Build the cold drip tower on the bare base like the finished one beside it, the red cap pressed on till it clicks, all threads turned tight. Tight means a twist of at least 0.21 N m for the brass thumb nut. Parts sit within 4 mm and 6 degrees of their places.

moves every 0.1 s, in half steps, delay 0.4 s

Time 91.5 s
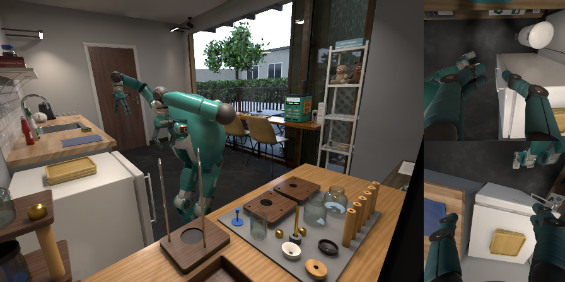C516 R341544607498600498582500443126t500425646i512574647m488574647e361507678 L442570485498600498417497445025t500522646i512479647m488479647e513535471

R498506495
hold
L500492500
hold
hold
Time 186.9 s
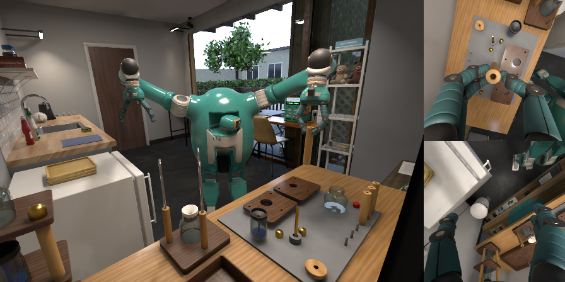C516 R411539490500600499600500504126t500425646i512574647m488574647e382496558 L580542425485597480421500562013t500516645i512484646m488486646e625495501

L445446519
L461460513
L479478508
L492492503
hold
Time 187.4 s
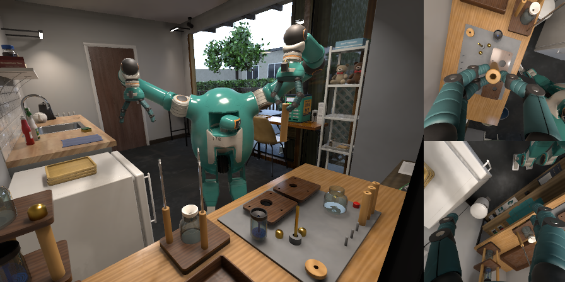C516 R411539490500600499600500504126t500425646i512574647m488574647e382496558 L561523431486597482421500562013t500516645i512484646m488486646e615486498

hold
hold
B500497498
B501491495
B501485491
B501479487
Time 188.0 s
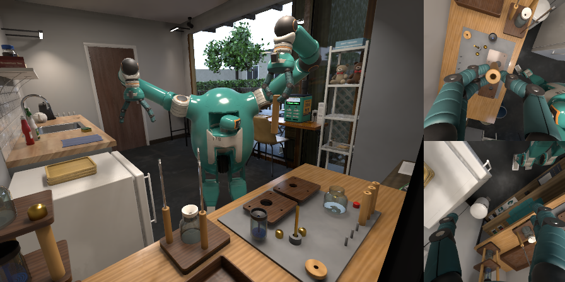C516 R411539490500600499600500504126t500425646i512574647m488574647e382496558 L556517433486597482421500562013t500516645i512484646m488486646e611483497

L496498500 B502475484
B502471482
B502468481
B502466479
B502466479
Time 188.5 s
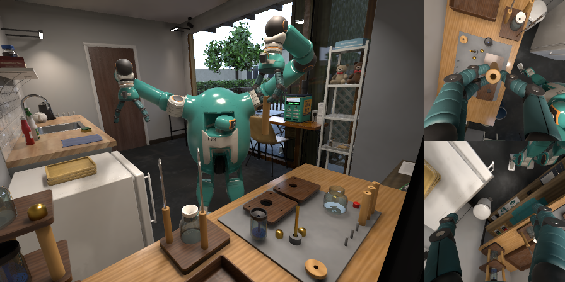C516 R402539493500600499600500501126t500425646i512574647m488574647e376496561 L545517431485597483423500564013t500516645i512484646m488486646e603483494

B502466479
B502467480
B501470482
B501474484
B501479486
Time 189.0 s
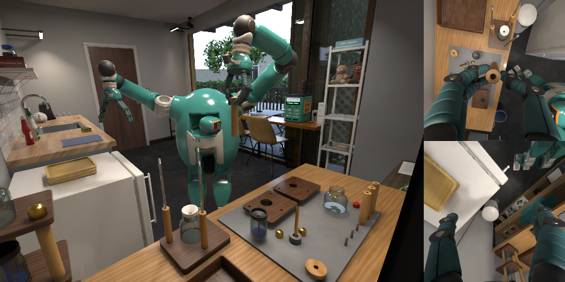C516 R379539500500600499600500494126t500425646i512574647m488574647e360496570 L516517428484597484428500570013t500516645i512484646m488486646e581483486

Lt500491497m500506498 B501484490
B501490494
hold
hold
hold
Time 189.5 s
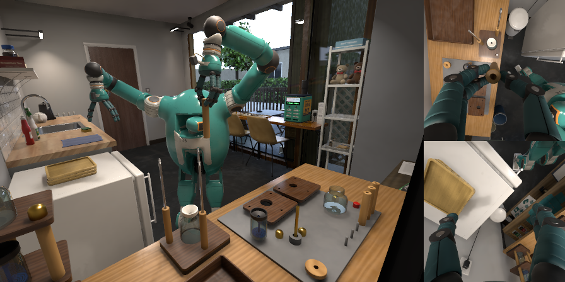C516 R360539508500600499599500487126t500425646i512574647m488574647e345496579 L493517427483597485433500574013t500516645i512484646m488486646e560483481

hold
hold
hold
hold
hold
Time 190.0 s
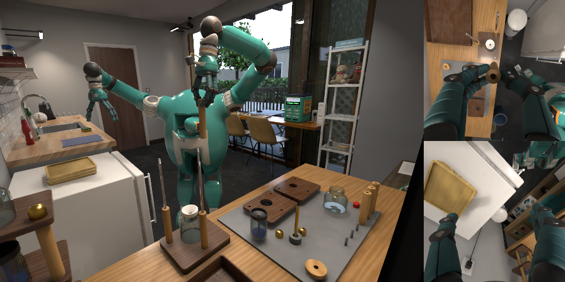C516 R359539508500600499599500487126t500425646i512574647m488574647e343496581 L491517426483597485433500575013t500516645i512484646m488486646e557483480

hold
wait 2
L488506492498500499500
L478514485
L477522487498500499500
L483524490497500501500
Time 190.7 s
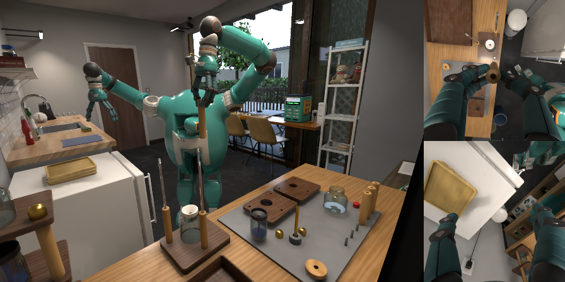C516 R359539508500600499599500487126t500425646i512574647m488574647e343496581 L491517427483597485434500575013t500516645i512484646m488486646e557483480

L492522494
L497520497
hold
L500504500
hold
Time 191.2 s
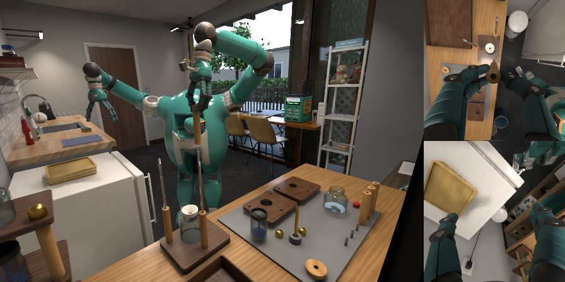C516 R359539508500600499599500487126t500425646i512574647m488574647e343496581 L486522424483597483434501575013t500516645i512484646m488486646e554484478

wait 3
L500504500
L500510500
L500514500
L500512500
L495510496502500496500
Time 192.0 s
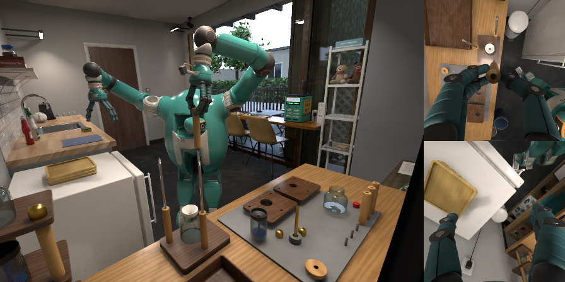C516 R359539508500600499599500487126t500425646i512574647m488574647e343496581 L486524423483597483434501575013t500516645i512484646m488486646e554485477

L491510491505500494500
L492514494
L496516498
L502510501
L503504499
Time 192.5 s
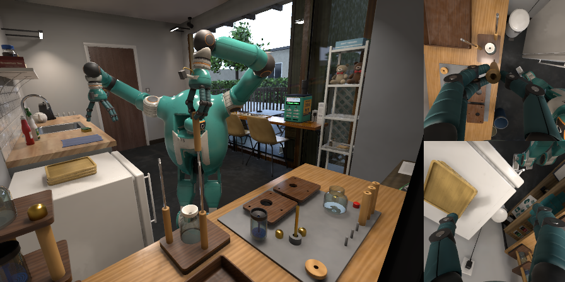C516 R359539509500600499599500487126t500425646i512574647m488574647e343496581 L486527423484597484434501575013t500516645i512484646m488486646e554486476

hold
hold
L503522503497500503500
L508546506492500507500
L510564507485500517500
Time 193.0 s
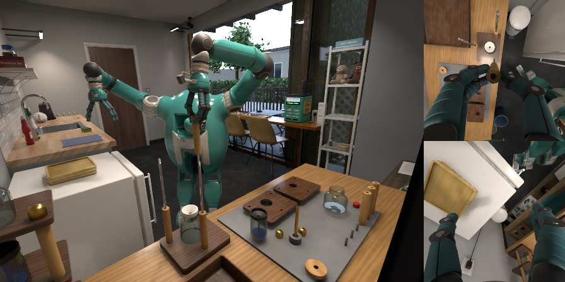C516 R359539508500600499599500487126t500425646i512574647m488574647e343496581 L485530422485598485434501575013t500516645i512484646m488486646e552487475

L509574504477500527500e580534522
L507582503472500531500e581534529
L505582503472500531500e575542528
L506586501471500533500e568552525
L505584498471500533500
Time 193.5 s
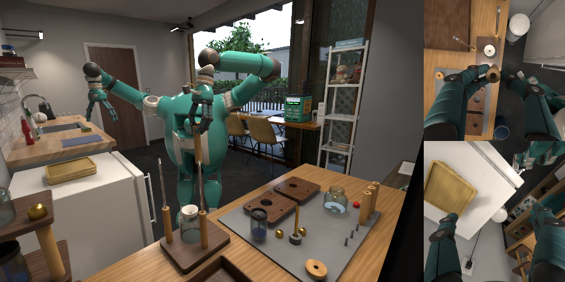C516 R359539508500600499599500487126t500425646i512574647m488574647e343496581 L486541423476594477433502575013t500516645i512484646m488486646e560491476

L504588500475502530500t500490496m500504499
L503584499477502525500
L503584499486500516500
L501582498494500508500
L499582497497500503500t500492497i500507497m500502500
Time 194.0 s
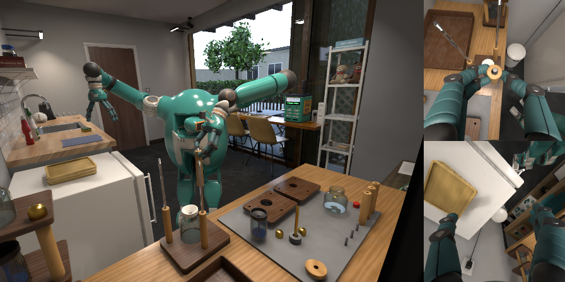C516 R359539509500600499599500487126t500425646i512574647m488574647e343496581 L487564424451574454433502574015t500518646i512484647m488487646e580503483

L499580497e496554485
L500574496e494550489
L500566496e495548491
L500548496
L502538496t500490496i500508497m500504499
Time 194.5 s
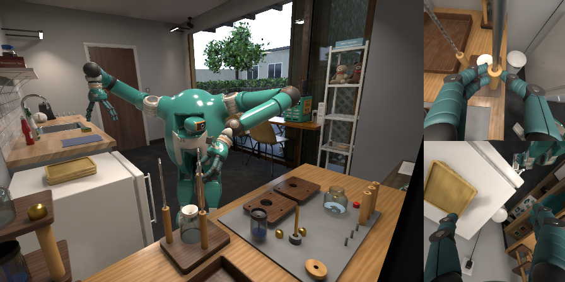C516 R359539509500600499599500486126t500425646i512574647m488574647e343496581 L487586424443565449434501575015t500517646i512483647m488486646e584521482

L500524496t500491497i500507498m500503500
L500522496t500490496i500508497m500504499
L500514496t500489496i500509497m500505499
hold
hold
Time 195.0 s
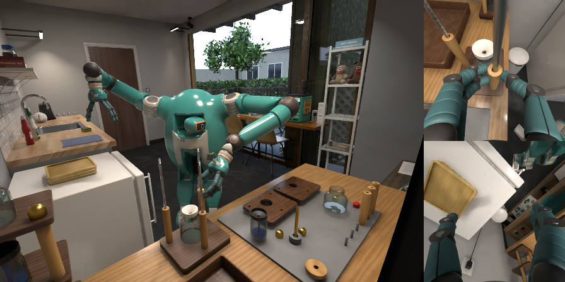C516 R359539509500600499599500487126t500425646i512574647m488574647e343496581 L487600424443564449434501575015t500518646i512484646m488486647e583532480

Lt500494498i500505498m500503499
Lt500501500i500500501m500501500
Lt500502500i500498500m500498500
Lt500502500i500497500m500497500
Lt500503500i500496500m500495500
L500500500t500505500i500494500m500491500
Lt500506500
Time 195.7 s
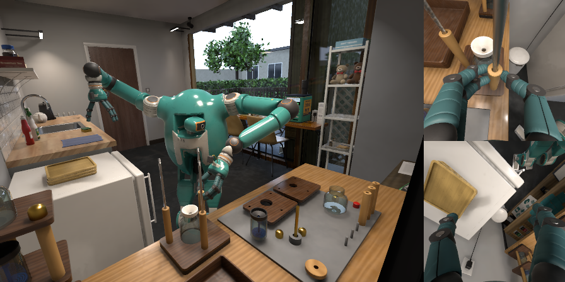C516 R359539509500600499599500487126t500425646i512574647m488574647e343496581 L487602424443564448434501575016t500518646i512483646m488486647e583534480

Lt500503500m500495500
hold
hold
L506492507
L518478517
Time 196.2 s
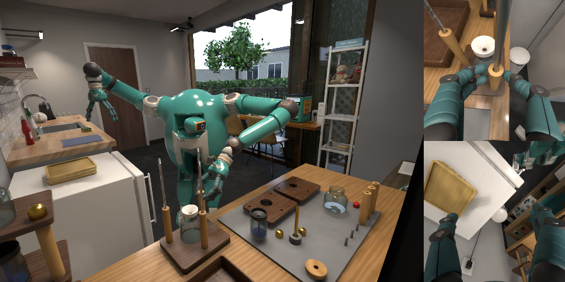C516 R359539508500600499599500487126t500425646i512574647m488574647e343496581 L487603424444564448433502575030t500525646i512478647m488478647e583534480

L532464526499504497500
L544458534502510492500
L543466531504520482500
L535484520505532471500e485404504
L530496512505538465500
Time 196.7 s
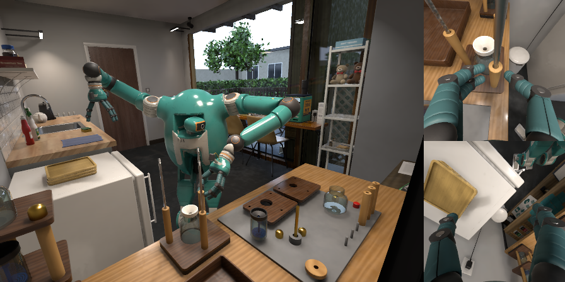C516 R359539508500600499599500487126t500425646i512574647m488574647e343496581 L490600426443564448434502575032t500526646i512476647m488476647e585533482

L527498508506538463500
L526496510505538465500
L524498511504536467500
L519500511506530472500
L515498507505522480500
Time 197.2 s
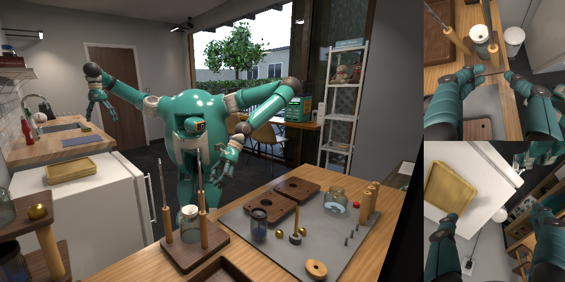C516 R359539508500600499599500487126t500425646i512574647m488574647e343496581 L500594433449578465456512589032t500526646i512476647m488476647e586511486

L509500504501514487500
hold
L500500500
hold
hold
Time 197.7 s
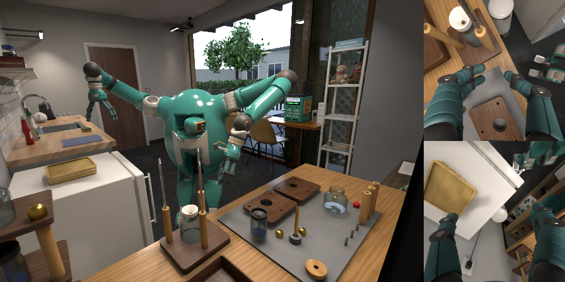C516 R359539508500600499599500487126t500425646i512574647m488574647e343496581 L506594436462591480485515598032t500526646i512476647m488476647e581503484

B500501501
B501505507
B501512517
B502518526
B503524534
B503529540
B503532545
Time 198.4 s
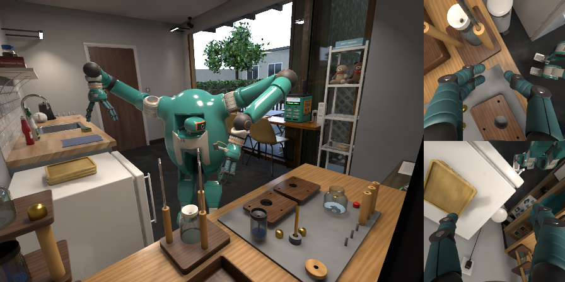C516 R360539508500600499599500487126t500425646i512574647m488574647e343496580 L508594436464591480486516598032t500526646i512476647m488476647e582503485

B503533547
B503534548
B502533546
B502530543
B502526538
